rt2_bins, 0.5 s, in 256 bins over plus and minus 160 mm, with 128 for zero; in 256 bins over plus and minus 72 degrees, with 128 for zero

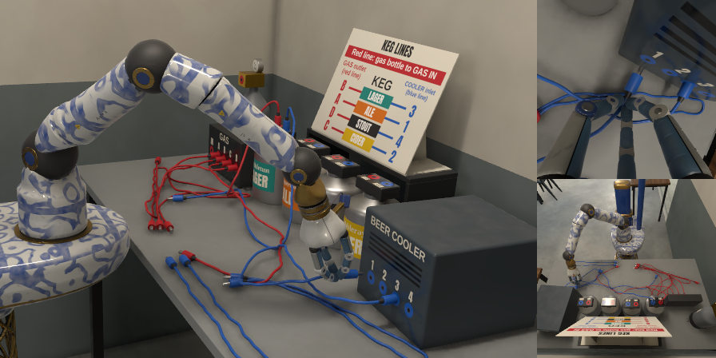R 541 -371 842, 39 -3 -92, -11 -99 -1, 2, tips 0 -13 148, 3 5 147, -7 5 146. Base. Camera -202 -1406 1478, 46 83 -33, 88 -46 6

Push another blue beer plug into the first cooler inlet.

0 129 128 125 128 128 128 255 128 125 130 132 130 131 124 131 130 128 128 128
